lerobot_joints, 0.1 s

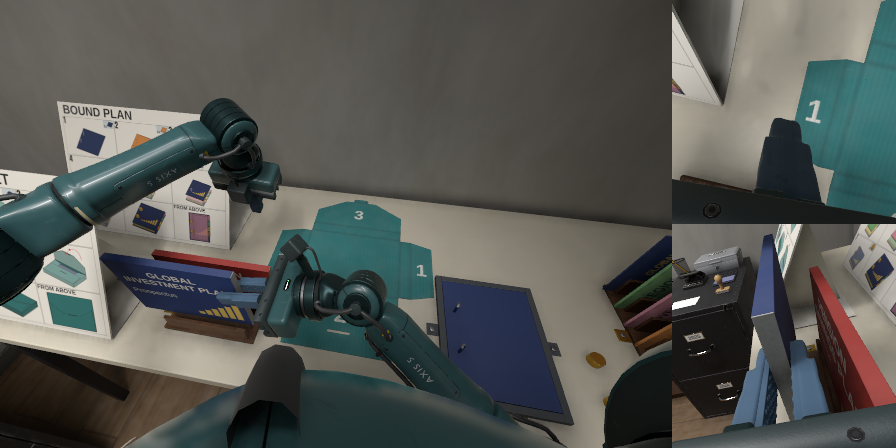R joints 4 8 -36 117 -130 49 -38, 374 107 153, 33 91 -23, 94 -34 1, 12. L joints 74 19 -75 80 -121 88 37, 572 70 150, 28 1 -96, -34 -94 -10, 0. Torso joints 403. Base. Head -10 46. Camera 109 -14 552, 69 -12 -72, -17 -99 0
{"right_j1.pos": 3.7, "right_j2.pos": 7.5, "right_j3.pos": -35.7, "right_j4.pos": 116.9, "right_j5.pos": -129.7, "right_j6.pos": 48.6, "right_j7.pos": -37.9, "right_grip.pos": 11, "left_j1.pos": 73.9, "left_j2.pos": 18.9, "left_j3.pos": -74.7, "left_j4.pos": 79.9, "left_j5.pos": -120.6, "left_j6.pos": 88.4, "left_j7.pos": 36.7, "left_grip.pos": 0, "t1.pos": 402.5, "forward.pos": 0.0, "left.pos": 0.0, "turn_left.pos": 0.0, "pan.pos": -9.8, "tilt.pos": 45.8}

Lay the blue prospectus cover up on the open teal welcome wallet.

{"right_j1.pos": 3.7, "right_j2.pos": 7.7, "right_j3.pos": -35.2, "right_j4.pos": 118.7, "right_j5.pos": -129.9, "right_j6.pos": 49.0, "right_j7.pos": -36.8, "right_grip.pos": 0, "left_j1.pos": 73.9, "left_j2.pos": 18.9, "left_j3.pos": -74.7, "left_j4.pos": 79.9, "left_j5.pos": -120.6, "left_j6.pos": 88.5, "left_j7.pos": 36.7, "left_grip.pos": 0, "t1.pos": 402.3, "forward.pos": -0.2, "left.pos": 0.0, "turn_left.pos": 0.0, "pan.pos": -9.7, "tilt.pos": 45.8}
